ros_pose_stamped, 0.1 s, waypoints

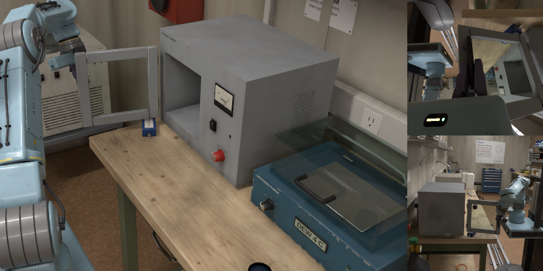R 366 500 1063, 11 -45 -88, 97 25 0, 10. Camera -26 -685 1646, 48 70 -53, 84 -55 4
pose: {position: {x: 0.3659, y: 0.5001, z: 1.0629}, orientation: {x: 0.595, y: 0.767, z: -0.148, w: 0.189}}
gripper: {position: 0.0104}

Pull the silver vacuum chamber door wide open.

pose: {position: {x: 0.3668, y: 0.5009, z: 1.0629}, orientation: {x: 0.590, y: 0.773, z: -0.146, w: 0.185}}
gripper: {position: 0.0000}
